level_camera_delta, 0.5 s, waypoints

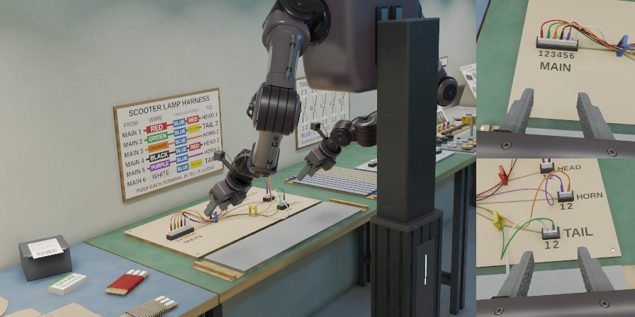R 194 520 1843, -51 73 46, 67 1 74, 50. L -92 533 1579, -50 73 46, 68 0 74, 50. Base. Camera 1442, -1 24 97, 100 5 0

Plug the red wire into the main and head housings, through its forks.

R508498494501500500500 L500500500500500500500 B500500500
